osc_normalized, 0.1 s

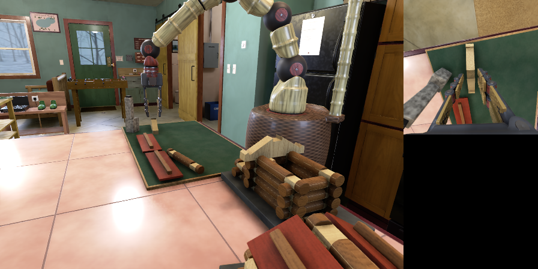R 485 -432 93, 0 0 -100, -89 46 0, 38. Camera 1075 524 331, -66 -69 -30, -73 68 1

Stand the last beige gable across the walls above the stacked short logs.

[-0.002, -0.001, -0.043, 0.000, 0.000, 0.000, 0.43]
